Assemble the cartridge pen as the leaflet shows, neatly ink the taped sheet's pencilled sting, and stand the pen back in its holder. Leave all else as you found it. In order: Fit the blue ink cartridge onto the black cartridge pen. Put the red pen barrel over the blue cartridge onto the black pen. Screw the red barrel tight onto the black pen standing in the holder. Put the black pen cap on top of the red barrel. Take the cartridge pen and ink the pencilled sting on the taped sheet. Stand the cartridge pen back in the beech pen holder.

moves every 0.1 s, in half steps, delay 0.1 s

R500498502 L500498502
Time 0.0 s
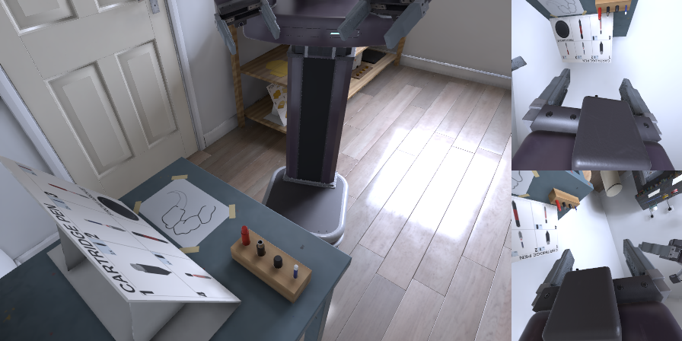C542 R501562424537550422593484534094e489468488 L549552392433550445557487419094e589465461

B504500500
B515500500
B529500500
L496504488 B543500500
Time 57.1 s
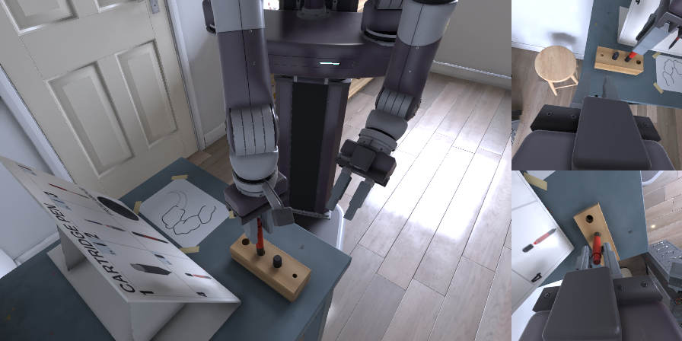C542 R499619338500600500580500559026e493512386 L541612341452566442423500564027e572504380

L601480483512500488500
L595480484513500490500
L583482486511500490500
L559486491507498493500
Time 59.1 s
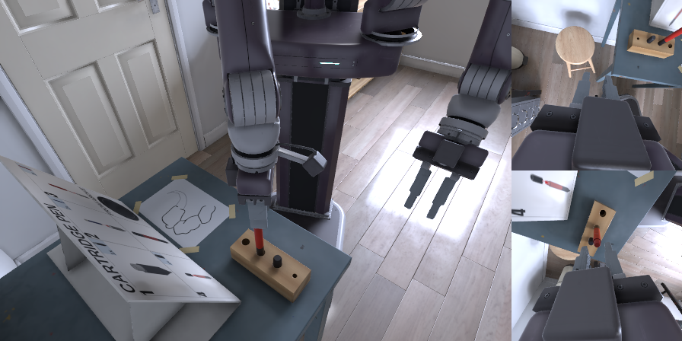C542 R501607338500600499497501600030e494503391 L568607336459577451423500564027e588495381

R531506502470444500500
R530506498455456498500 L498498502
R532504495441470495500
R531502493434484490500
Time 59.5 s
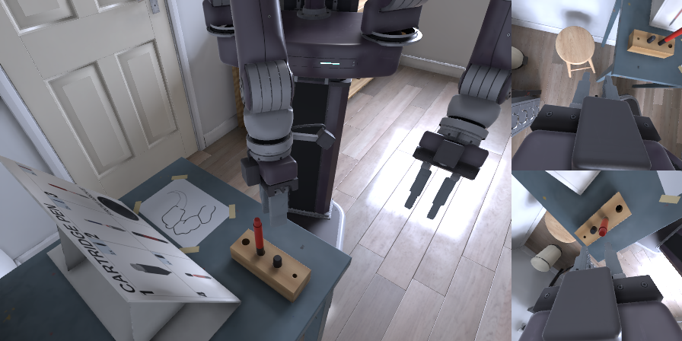C542 R508608337505596474460526588030e496498397 L568607336459577451423500564027e588495381

R532502495437490487500
R532504497448492489500
R531514502464492505500
R521528503481494525500
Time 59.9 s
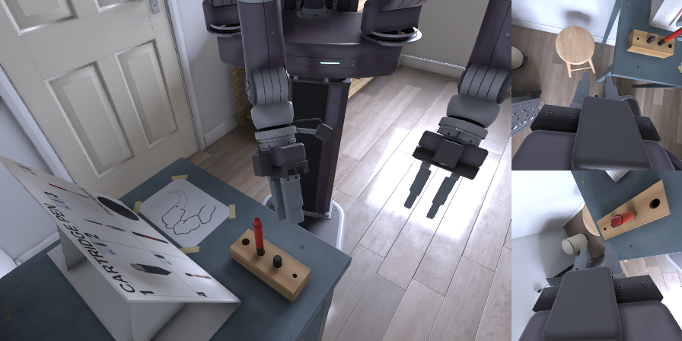C542 R515610336514577438456561566030e500503400 L568607336459577451423500564027e588495381

R506542501495498547500
R494548499503500564500e570548482
R484556502516500568500e568554478
R482556505527500563500
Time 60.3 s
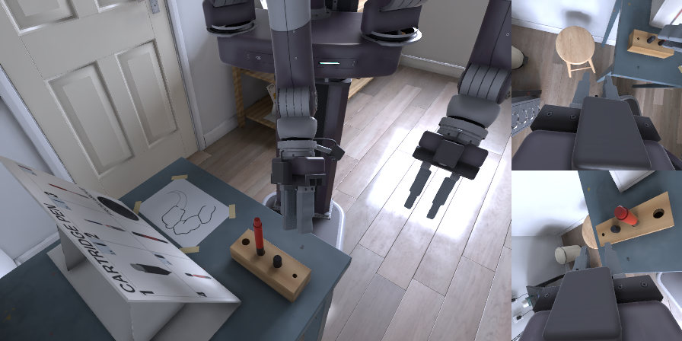C542 R515621336482576438432536564030e513513396 L568607336459577451423500564027e588495381

R484548504530502550500
R489540506529504534500
R493524505521504521500
R497510505512504510500
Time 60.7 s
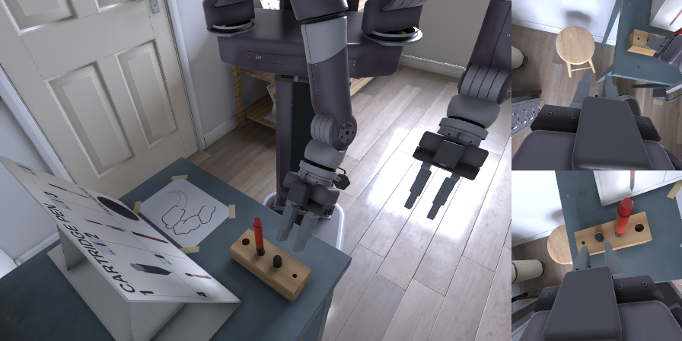C542 R513629336460579453428504569030e521522391 L568607336459577451423500564027e588495381

R497502505
hold
hold
hold
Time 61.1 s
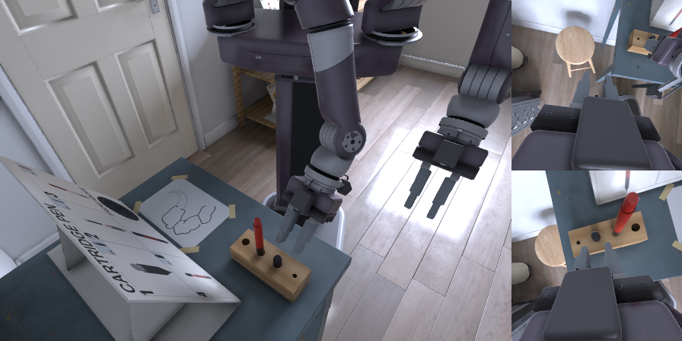C542 R512630337457579456429500570030e521523390 L568607336459577451423500564027e588495381

hold
R491500495500500500497
R484504486
R477508479
R474510475
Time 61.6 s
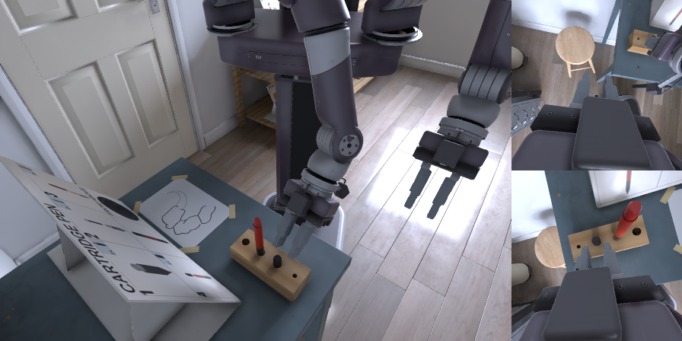C542 R509631334457579457429500570027e519525389 L568607336459577451423500564027e588495381

R477508479
R482506486
R489502494
hold
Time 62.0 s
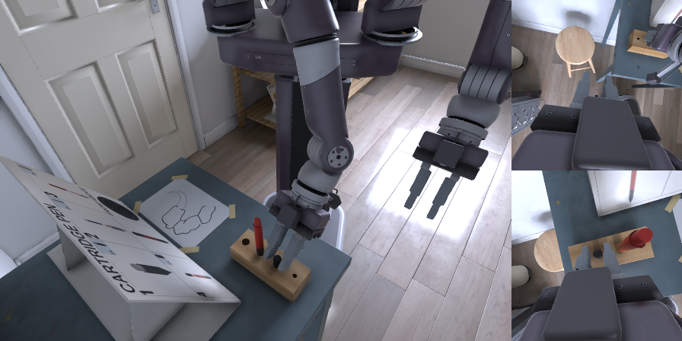C542 R506633330457579457429500570027e516527387 L568607336459577451423500564027e588495381

hold
R498498502500500500484
hold
hold
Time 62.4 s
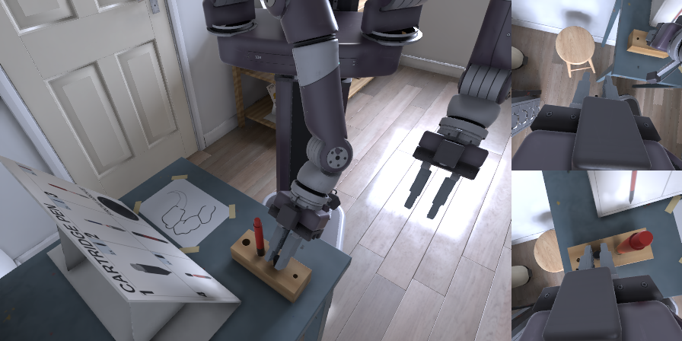C542 R506633330457579457429500570016e516527387 L568607336459577451423500564027e588495381

hold
R500498502498500500493
hold
hold
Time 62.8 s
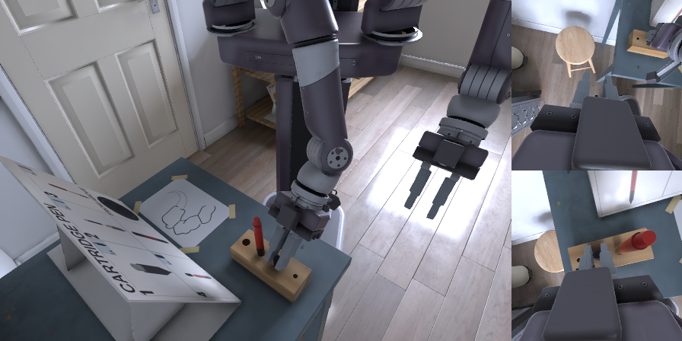C542 R506633330457579456429500570016e516527387 L568607336459577451423500564027e588495381

hold
R498486502
R499470504
R499448504
R498428502
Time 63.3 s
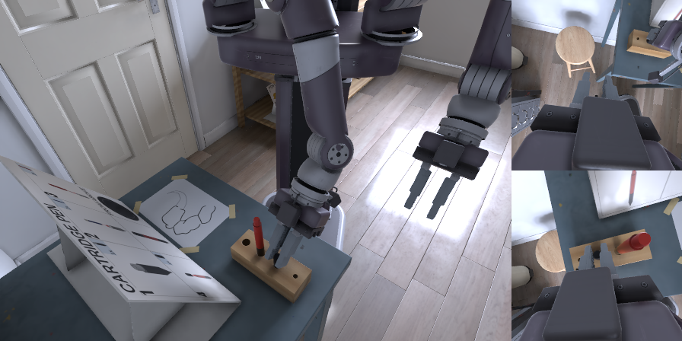C542 R506629330457579456429500570016e516522388 L568607336459577451423500564027e588495381

R498410500
R498402502
R498406502
R496416503
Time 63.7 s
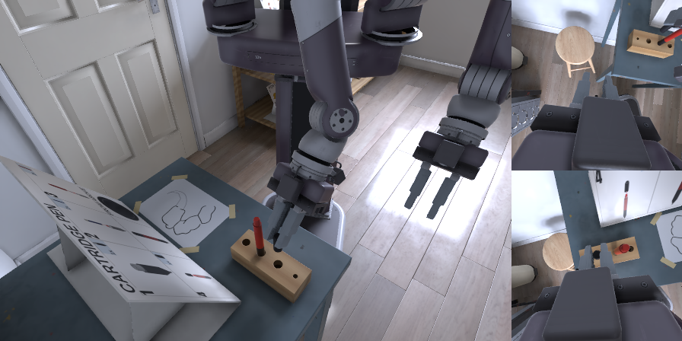C542 R506610330457579455428501570016e514505392 L568607336459577451423500564027e588495380

R495442505502496500500
R493464505500488500500
R489484508500480502500
R487494510500476502500
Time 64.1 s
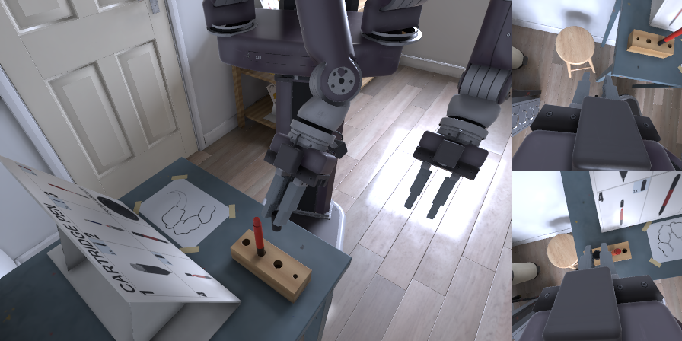C542 R505599331461579453423500564016e511497395 L568607336459577451423500564027e588495380

R486498512500472500500
R486498514500470498500
R484498514500468500500
R484498516500468500500
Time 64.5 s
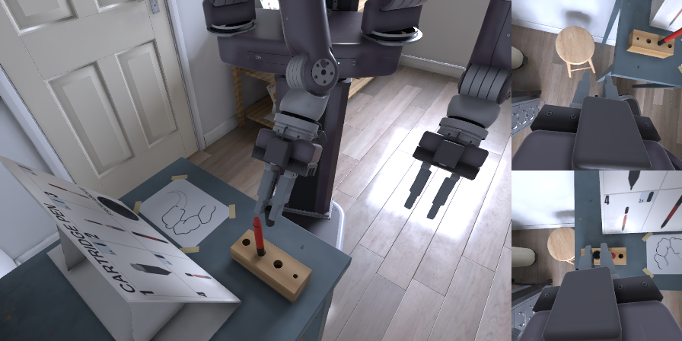C542 R502599333472579445411500545016e506494398 L568607336459577451423500564027e588495380

R486498516500470500500
R488500514500472500500
R490500512500476500500
R491502509500482500500
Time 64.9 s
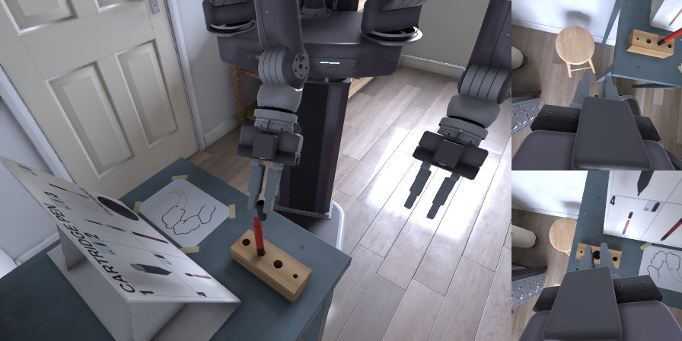C542 R499599335484579441403500526016e500492400 L568607336459577451423500564027e588495380

R495508507500490500500
R497512505
R498508502500498500500
hold
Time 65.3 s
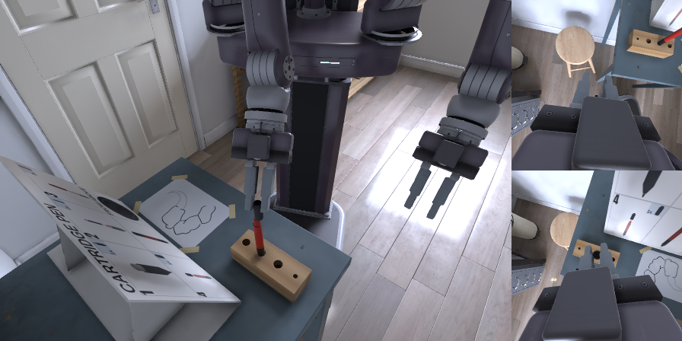C542 R499601336487579440402500521016e499493400 L568607336459577451423500564027e588495380

hold
hold
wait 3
R495500505
R491502507
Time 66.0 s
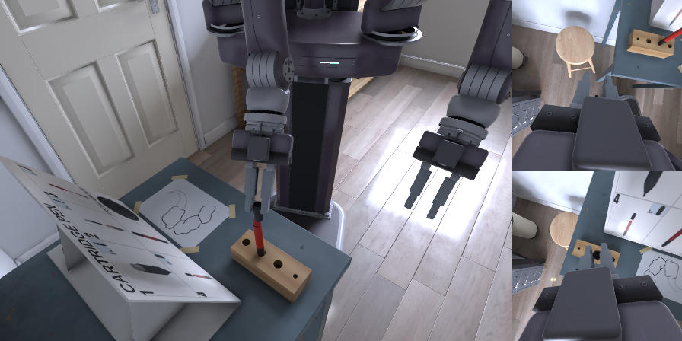C542 R498602336487579440402500521016e498494400 L568607336459577451423500564027e588495380

R493504507
hold
R498506502
R500510500
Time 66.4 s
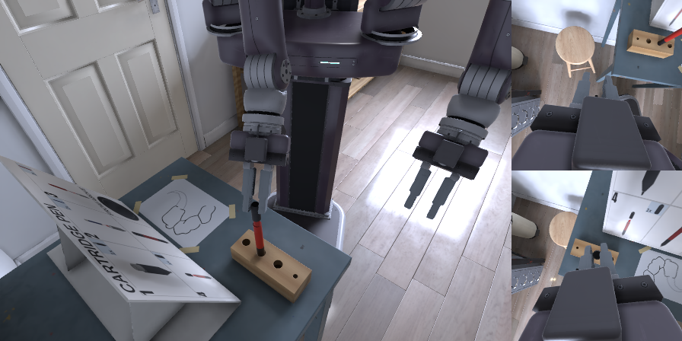C542 R498603337487579440402500521016e498494400 L568607336459577451423500564027e588495380

R502512500
R504512499
R502512500
R498514502
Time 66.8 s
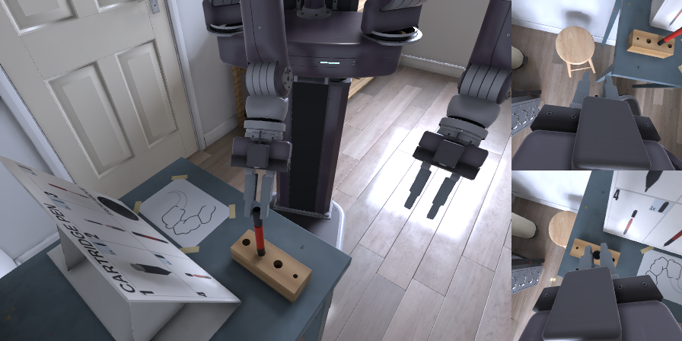C542 R498606336487579440402500521016e499497399 L568607336459577451423500564027e588495380

R497516505502500498500
R497520507506500499500
R497528507
R497532508506500499500
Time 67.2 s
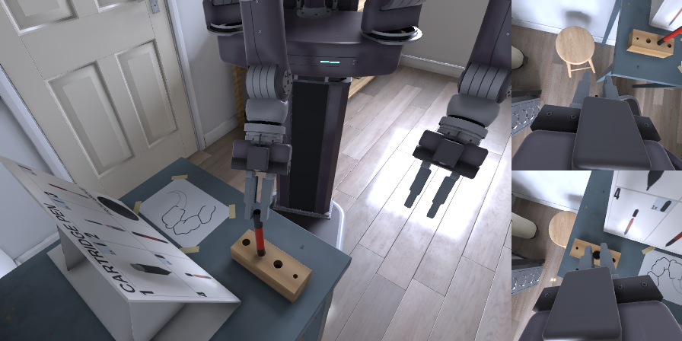C542 R498607336487579440402500521016e499498398 L568607336459577451423500564027e588495380

R495532509508500499500
R495528507
R495516505504500499500
R496504503502500500500
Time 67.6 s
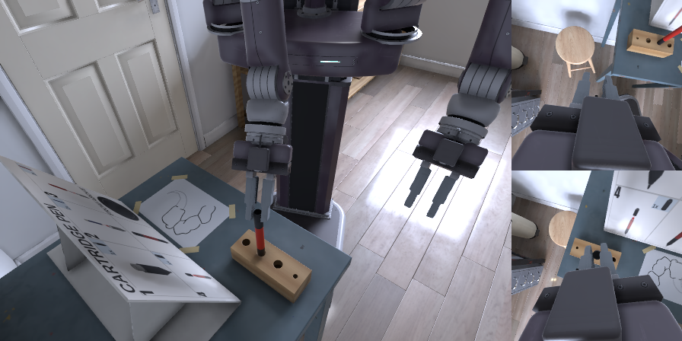C542 R498607336487579440402500521016e499498398 L569607336459577451423500564027e588495380

R498494500502500502500
R498488500500500502500
R498486502
hold
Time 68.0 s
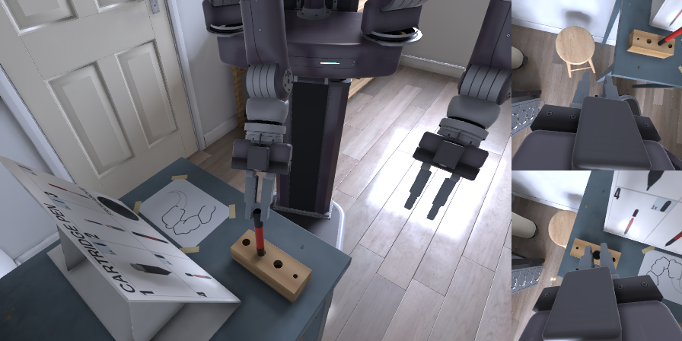C542 R498605336487579440402500521016e499497399 L568607336459577451423500564027e588495380

hold
hold
hold
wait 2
R496500503
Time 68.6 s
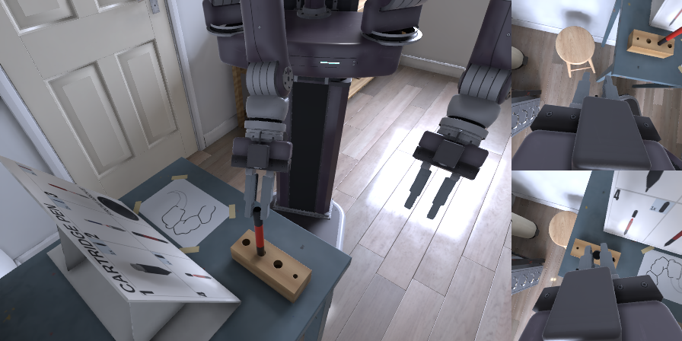C542 R498605336487579440402500521016e499496399 L568607336459577451423500564027e588495380

hold
hold
hold
R498504502
R498508502498500500510
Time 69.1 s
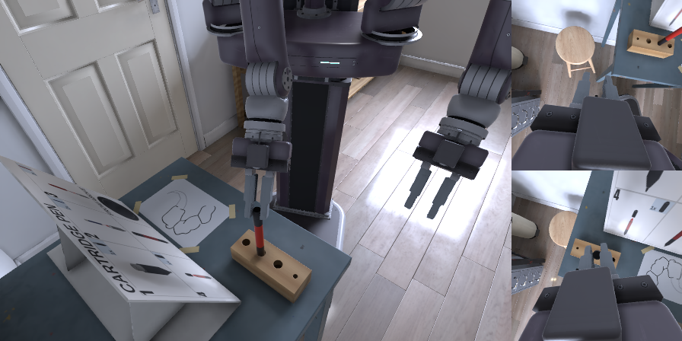C542 R498605336487579440402500521016e499497399 L568607336459577451423500564027e588495380

R498508502
hold
hold
hold
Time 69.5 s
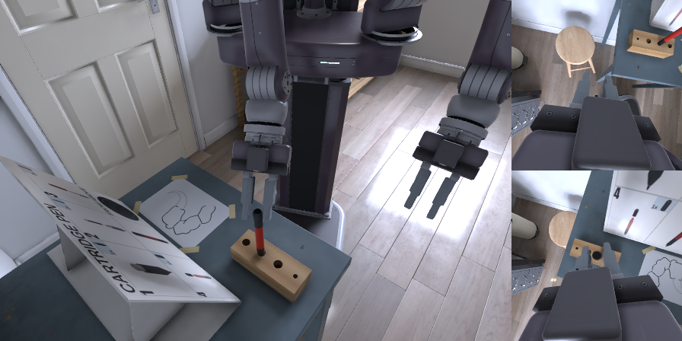C542 R498607336487579440402500521026e499498398 L568607336459577451423500564027e588495380

hold
R499510504
R499528506
R499548506
R501562508
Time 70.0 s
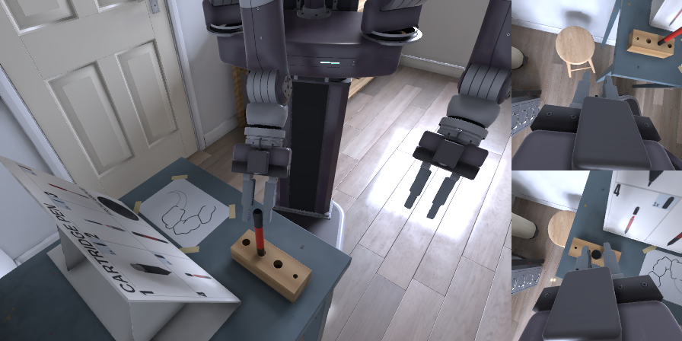C542 R498611336487579440402500521026e499503396 L568607336459577451423500564027e588495380

R501570510
R502568512500500500500
R501554510
R501536506
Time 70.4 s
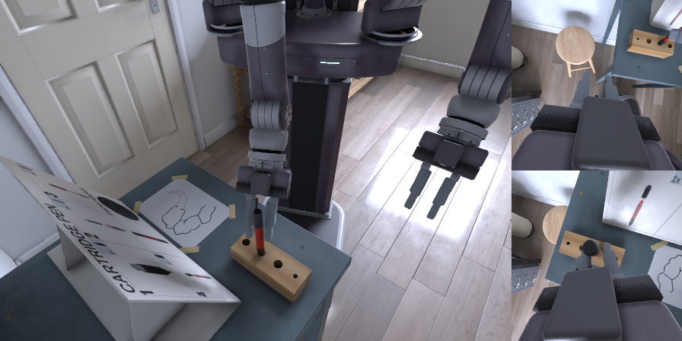C542 R499626338486579440402500521026e501515393 L568607336459577451423500564027e588495380

R499516504
hold
hold
R498498502500500500484
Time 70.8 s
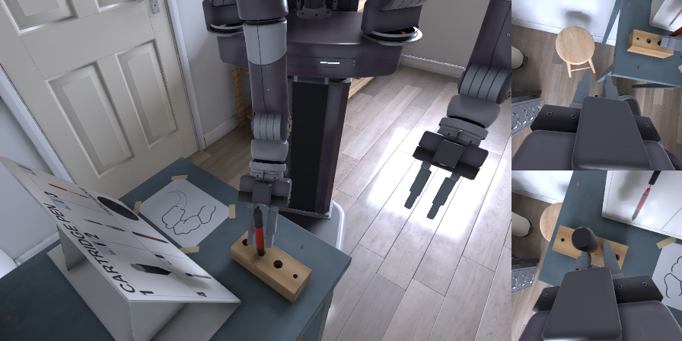C542 R499629338487579440402500521026e501517392 L568607336459577451423500564027e588495380

hold
hold
hold
hold
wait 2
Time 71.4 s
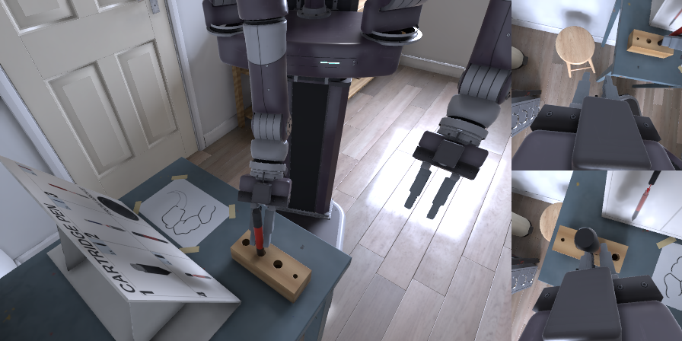C542 R499629338487579440402500521015e501517392 L568607336459577451423500564027e588495380

hold
R498498502500500500494
R498498502500500500504
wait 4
R498486502
R498470502
R498454502
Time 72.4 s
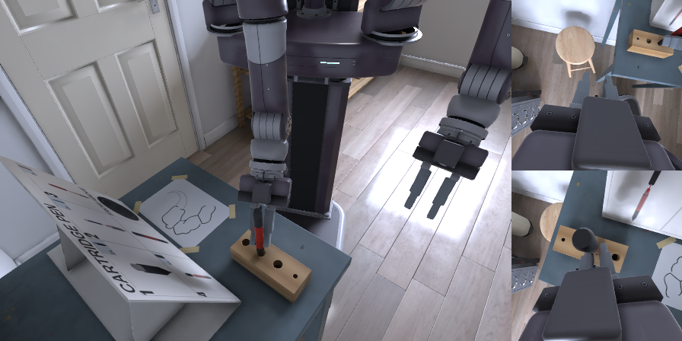C542 R499626338487579440402500521015e501514393 L568607336459577451423500564027e588495380

R497444505
R489450510500504500500
R477464520500508500500
R455482535498516500500
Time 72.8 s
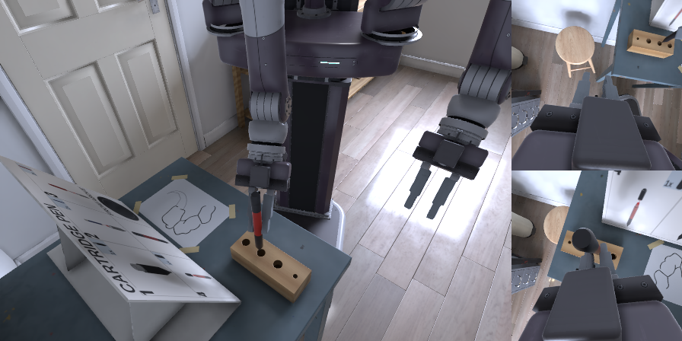C542 R497617340486579440403500523015e499505396 L568607336459577451423500564027e588495380

R433494552498522500500
R419504565498528502500
R411510572498532502500
R411518572498532502500
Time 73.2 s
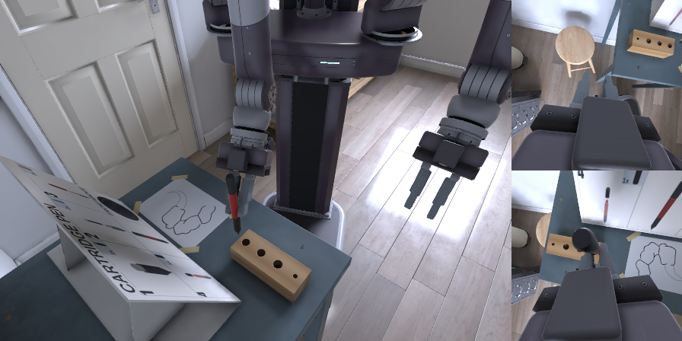C542 R481617353474578443409500542015e494504399 L568607336459577451423500564027e588495380

R411524572498532502500
R411526570498530502500
R411528572500530502500
R412528574500532500500
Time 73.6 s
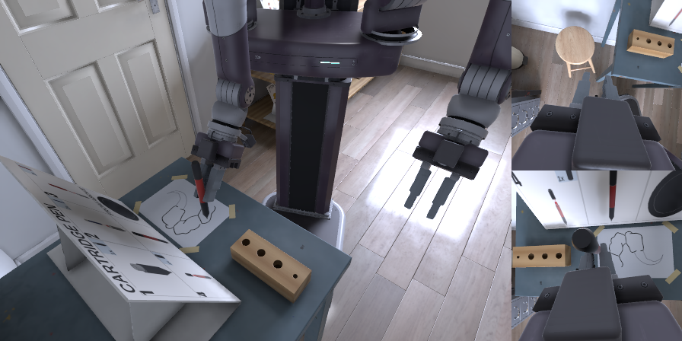C542 R464622365463577449419500558015e484509398 L568607336459577451423500564027e588495380

R417526569498530502500
R428522559498526502500
R446516546498520502500
R468510531500512502500
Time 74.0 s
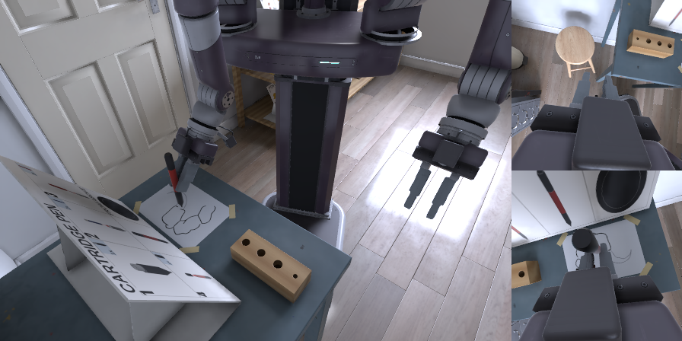C542 R448627378453577456432500573015e474514399 L568607336459577451423500564027e588495380

R484504514500506502500
R493500507500504500500
hold
hold
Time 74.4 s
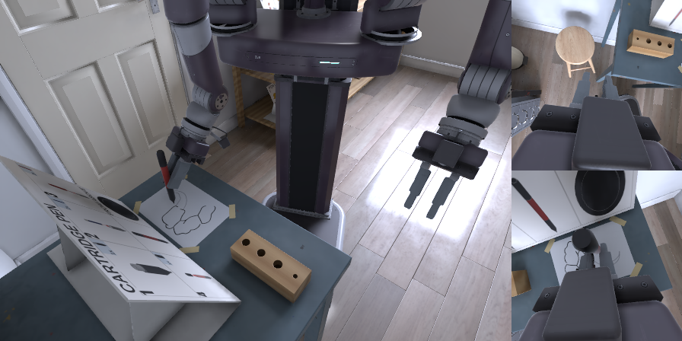C542 R445628381451577459435500576015e472515399 L568607336459577451423500564027e588495380

hold
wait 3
R502498500
hold
hold
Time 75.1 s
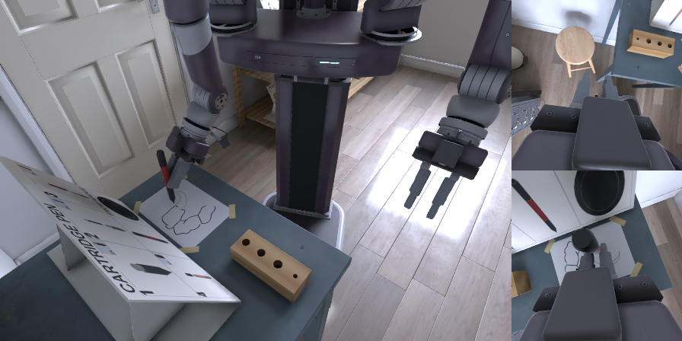C542 R445628381451577459435500576015e472515399 L568607336459577451423500564027e588495380

R500500502
hold
hold
R503504504500498500500
R505510503
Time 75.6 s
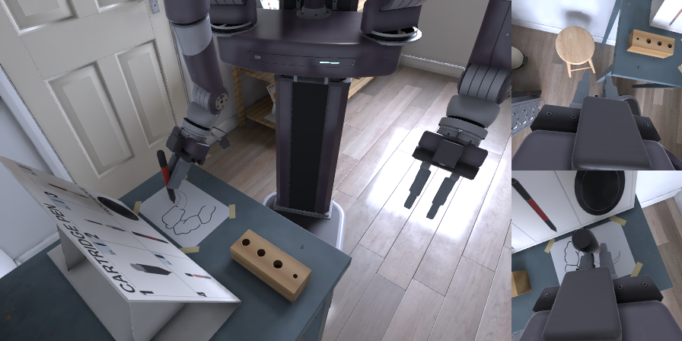C542 R445628381451577458435500576015e472515399 L568607336459577451423500564027e588495380

R505512503
R503508504
R501504504
hold
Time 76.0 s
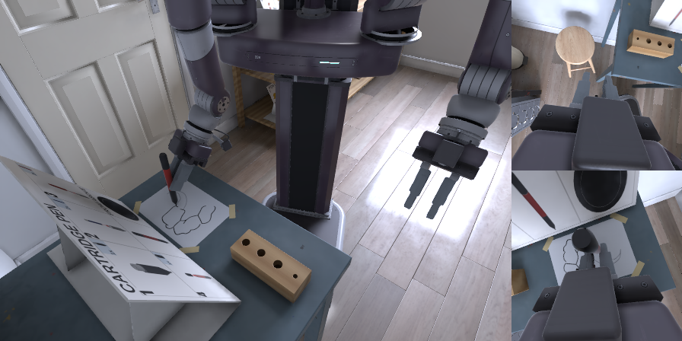C542 R446630381451576458435500576015e473517399 L568607336459577451423500564027e588495380

hold
R498502502
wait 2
R501502504
R501502508
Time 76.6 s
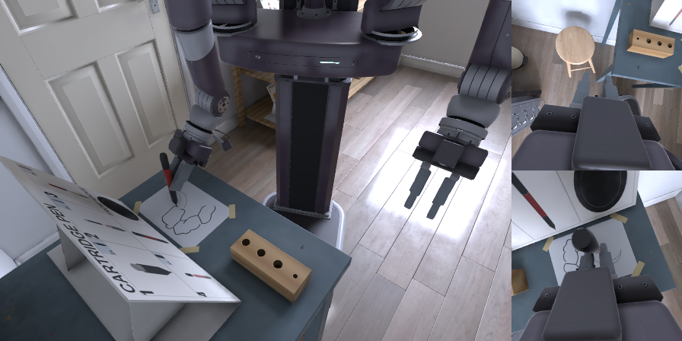C542 R446630381451576458435500576015e473518399 L568607336459577451423500564027e588495380

R502500514
R505500519
R505502521
R505502521
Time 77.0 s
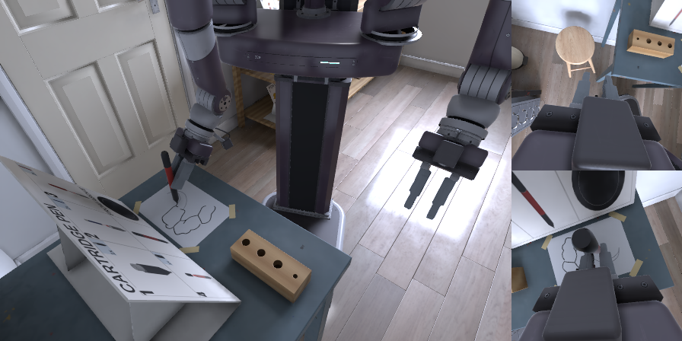C542 R447630384451576458435500576015e473518399 L568607336459577451423500564027e588495380

R505500519
R503502518
R500502514
R498502512
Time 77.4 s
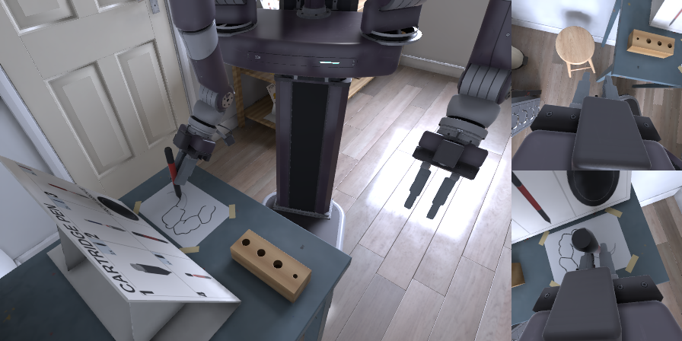C542 R448630387451576458435500576015e474518400 L568607336459577451423500564027e588495380

R494502515
R491502520502502500500
R491502520502504500500
R493502519
